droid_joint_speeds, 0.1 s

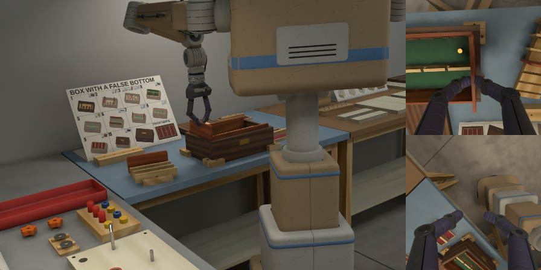R joints 116 35 -115 133 -69 9 15, 292 -236 1073, 0 0 -100, -99 16 0, 34, tips 0 -25 146, 0 25 147. L joints 94 49 -117 123 -67 -10 102, 295 305 961, -1 -1 -100, -52 86 -1, 0, tips 0 8 145, 0 -8 145. Torso joints 632. Base. Camera -1376 326 1381, 96 -2 -27, -4 -100 -7

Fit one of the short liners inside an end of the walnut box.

[0.00, 0.00, 0.00, 0.00, 0.00, 0.00, 0.00, 0.73, 0.000, 0.000, 0.000, 0.000, 0.000, 0.000, -0.16, -0.03, -0.03, -0.13, 0.11, -0.11, -0.11, 1.00, 0.000, 0.000, 0.000, 0.000, 0.000, 0.000, 0.000, 0.000, 0.000, 0.00]
